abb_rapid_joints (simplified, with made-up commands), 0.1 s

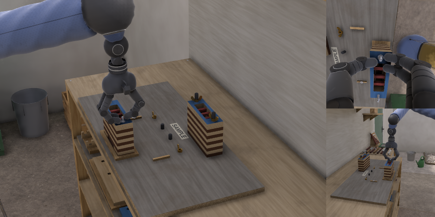R joints 115 40 -120 127 -68 6 -6, 612 -190 151, 1 0 -100, -100 1 -1, 14, tips 0 -19 159, 15 18 160, -15 17 160. Torso joints 738. Base. Camera 200 -1721 1025, 30 83 -47, 93 -36 -3
MoveAbsJ [114.5,39.9,-119.9,126.5,-68.1,6.4,-6.3], v10, fine, tool0;
g_MoveTo 14.1;
Set_thumb [0.0,-19.4,158.9];
Set_index [15.2,17.7,160.1];
Set_middle [-15.2,16.8,160.0];
Set_torso [738.1];
Set_base [0.0,0.0,0.0];

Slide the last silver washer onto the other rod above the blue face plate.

MoveAbsJ [115.6,39.7,-119.0,126.5,-68.9,8.1,-5.8], v60, fine, tool0;
Set_thumb [0.0,-19.6,158.9];
Set_index [15.2,17.2,159.7];
Set_middle [-15.2,16.7,160.2];
